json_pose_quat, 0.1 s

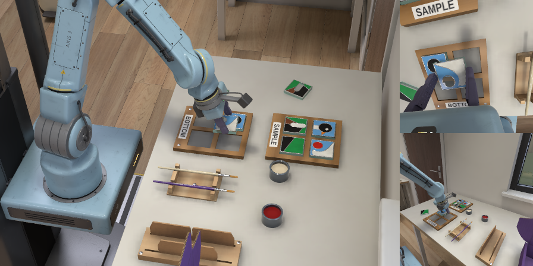R 444 94 59, 37 2 -93, 6 -100 0, 57. Camera 672 -1070 1193, -17 70 -70, 98 21 -3
{"arm": {"position": [0.444, 0.094, 0.059], "rotation": [0.005, -0.982, -0.031, -0.187], "gripper": 0.057}}

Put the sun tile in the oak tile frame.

{"arm": {"position": [0.453, 0.068, 0.049], "rotation": [0.001, -0.982, -0.006, -0.187], "gripper": 0.049}}
